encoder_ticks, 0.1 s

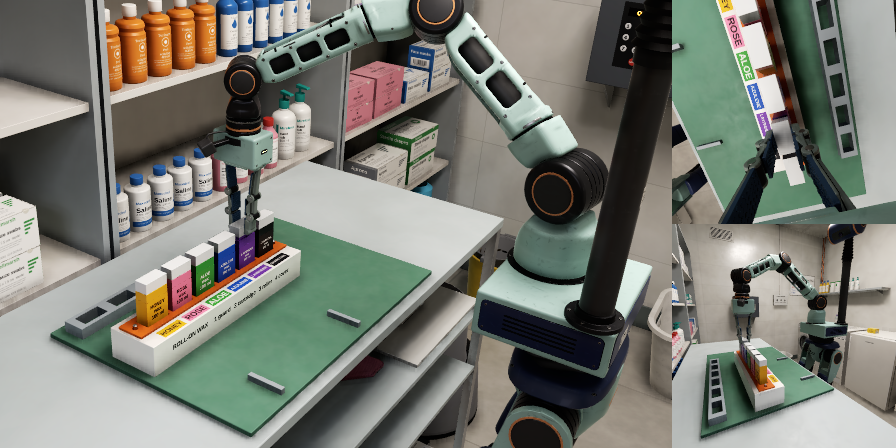R joints 9 45 37 81 -29 63 -57, 587 138 169, 0 0 -100, 100 -1 0, 24. Torso joints 435. Base. Camera -247 1242 847, 44 -78 -44, -85 -52 6
2153,2565,2469,2974,1720,2763,1404,24,435,0,0,2048

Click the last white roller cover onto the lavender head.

2150,2574,2464,2978,1716,2751,1407,1,435,0,0,2048
